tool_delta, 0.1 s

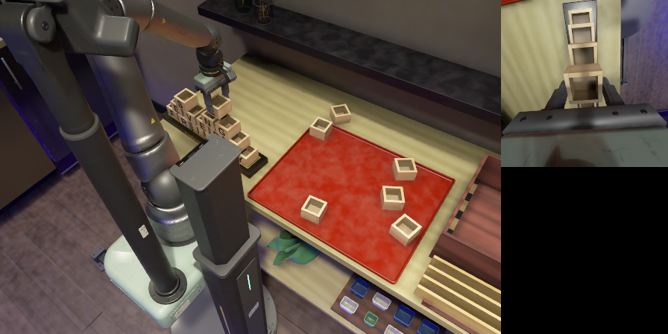R -157 806 944, 0 100 0, -68 0 -73, 56. Base. Camera 1795, -5 76 64, 100 7 0

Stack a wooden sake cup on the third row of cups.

R500500518501499501490 B500500500
